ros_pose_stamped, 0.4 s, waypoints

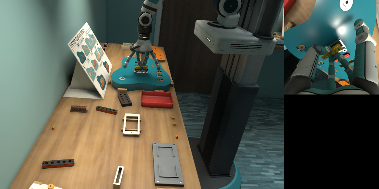R 449 -31 96, 0 0 -100, -8 -100 0, 10, tips 0 -15 146, 91 -30 145, 7 10 146, -8 10 146, -92 -30 144. Base. Camera 597 1191 600, -12 -87 -49, -99 9 7
pose: {position: {x: 0.4491, y: -0.0306, z: 0.0959}, orientation: {x: -0.999, y: 0.042, z: 0.001, w: 0.001}}
gripper: {position: 0.0104}
thumb: {thumb_x: 0.0000, thumb_y: -0.0146, thumb_z: 0.1464}
index: {index_x: 0.0906, index_y: -0.0295, index_z: 0.1449}
middle: {middle_x: 0.0074, middle_y: 0.0099, middle_z: 0.1465}
ring: {ring_x: -0.0076, ring_y: 0.0100, ring_z: 0.1464}
little: {little_x: -0.0921, little_y: -0.0302, little_z: 0.1442}
base: {forward: 0.0000, left: 0.0000, turn_left: 0.000}

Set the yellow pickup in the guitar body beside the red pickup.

pose: {position: {x: 0.4491, y: -0.0309, z: 0.0960}, orientation: {x: -0.999, y: 0.042, z: 0.001, w: 0.000}}
gripper: {position: 0.0000}
thumb: {thumb_x: 0.0000, thumb_y: -0.0026, thumb_z: 0.1394}
index: {index_x: 0.0904, index_y: -0.0296, index_z: 0.1450}
middle: {middle_x: 0.0064, middle_y: 0.0009, middle_z: 0.1425}
ring: {ring_x: -0.0066, ring_y: 0.0010, ring_z: 0.1414}
little: {little_x: -0.0919, little_y: -0.0303, little_z: 0.1443}
base: {forward: -0.0131, left: -0.0824, turn_left: -0.001}
